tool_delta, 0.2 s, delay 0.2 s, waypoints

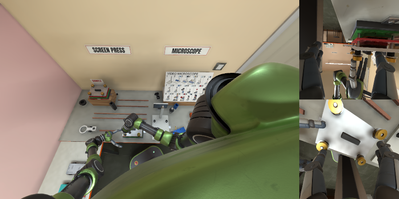R -162 902 228, 10 99 8, 85 -13 52, 124, tips 0 -67 148, 12 74 147, -12 74 146. L -252 949 177, 92 40 -1, 2 -2 100, 126, tips 0 76 146, 12 -74 147, -12 -74 147. Base. Camera 1022, 0 85 52, 100 0 0

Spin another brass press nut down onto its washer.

R478508488495498497501t500497499i500500500m500500500 L503500501501500499499t500500500i500500500m500500500 B500500500
